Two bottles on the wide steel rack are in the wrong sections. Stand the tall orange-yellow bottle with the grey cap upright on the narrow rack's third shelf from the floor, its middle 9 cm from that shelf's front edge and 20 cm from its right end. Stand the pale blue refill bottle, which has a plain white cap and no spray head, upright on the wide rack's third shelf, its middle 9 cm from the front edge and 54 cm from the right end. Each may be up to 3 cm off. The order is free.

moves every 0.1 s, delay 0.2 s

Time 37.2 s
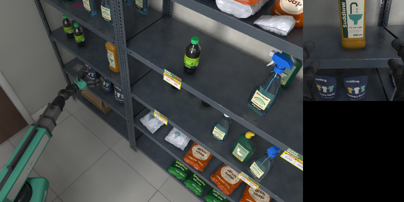C552 R406799539566506575575500434120t519432646i518568647m482568647r482432647e359795468

hold
hold
hold
hold
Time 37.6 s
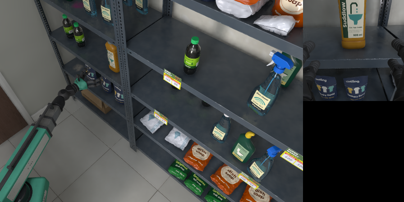C552 R406799539566506575575500434120t519432646i518568647m482568647r482432647e359795468

hold
hold
hold
hold
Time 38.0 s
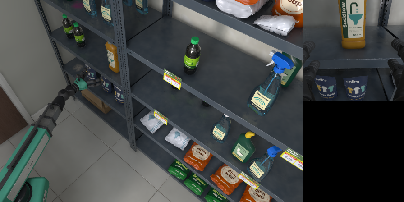C552 R406799539566506575575500434120t519432646i518568647m482568647r482432647e359795468

done
